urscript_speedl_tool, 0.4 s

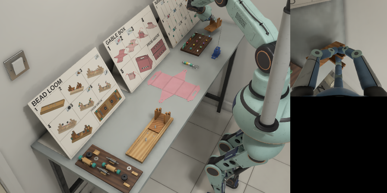R 415 981 1693, 57 66 49, 75 -66 3, 4, tips 0 -10 145, 6 1 145, -12 7 146. Base. Camera 1070, 0 71 71, 100 0 0

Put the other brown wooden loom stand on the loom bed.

speedl(in_tool([-0.052, -0.024, -0.243, 0.31, -0.14, -0.70]), a=5)
rq_move(255)
set_thumb([0.000, 0.000, 0.000])
set_index([0.000, 0.000, 0.000])
set_middle([0.000, 0.000, 0.000])
set_base([0.000, 0.000, 0.000])
